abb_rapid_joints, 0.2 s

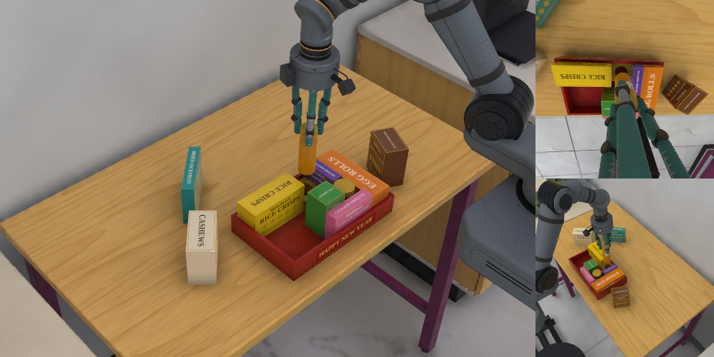R joints 0 -20 29 101 -15 57 -41, 568 125 207, 0 1 -100, 71 -70 0, 39. Torso joints 836. Base. Camera -321 1092 1216, 54 -52 -66, -68 -73 2
MoveAbsJ [0.2,-19.7,29.1,101.4,-14.9,57.3,-41.4], vmax, fine, tool0;
g_MoveTo 39.0;
Set_torso [836.2];
Set_base [0.0,0.0,0.0];

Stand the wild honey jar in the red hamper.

MoveAbsJ [0.2,-19.7,29.5,101.5,-14.7,56.8,-41.3], vmax, fine, tool0;
g_MoveTo 34.3;
Set_base [0.0,-0.2,0.0];
